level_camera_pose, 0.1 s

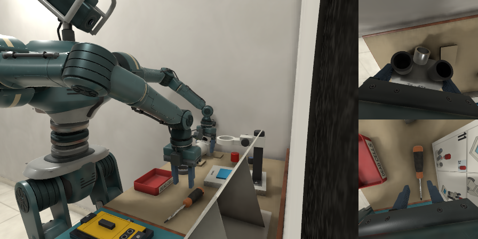R 8 324 645, 3 100 7, 88 1 -48, 45. L 135 379 1152, -9 99 -6, 64 1 -77, 96. Base. Camera 418, 0 18 98, 100 2 0
R502581411503600507588501452045 L534595538491599494564501423096 B500500500

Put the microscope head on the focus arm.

L533587536492599493564500423086
